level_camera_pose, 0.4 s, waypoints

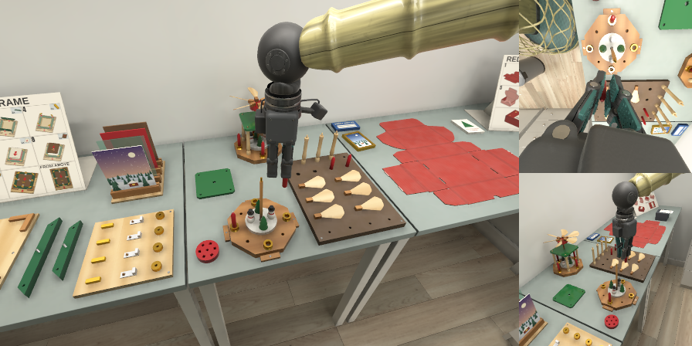R 43 349 420, 1 100 1, 8 -1 100, 11. Camera 574, 0 66 75, 100 0 0
R511587355501600501508499600011

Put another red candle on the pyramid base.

R502607340501600500492500600009
